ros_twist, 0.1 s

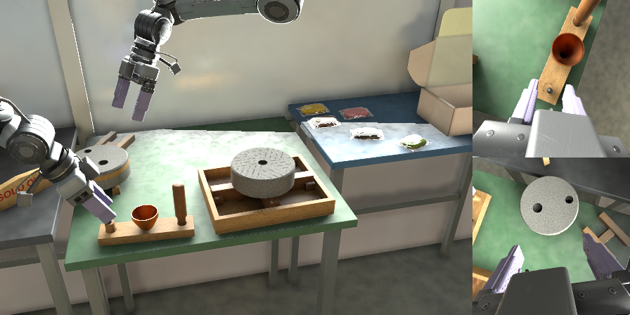R 325 57 894, -20 42 -89, 90 43 0, 94. L 53 128 797, 6 -47 -88, -99 -13 0, 40. Base. Camera -728 40 1346, 84 -20 -51, -25 -97 -2

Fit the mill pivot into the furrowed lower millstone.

right_twist: {linear: {x: 0.000, y: 0.000, z: 0.000}, angular: {x: 0.00, y: 0.00, z: 0.00}}
right_gripper: {position: 0.094}
left_twist: {linear: {x: 0.007, y: -0.007, z: -0.035}, angular: {x: 0.00, y: 0.00, z: 0.00}}
left_gripper: {position: 0.000}
cmd_vel: {linear: {x: 0.000, y: 0.000}, angular: {z: 0.00}}
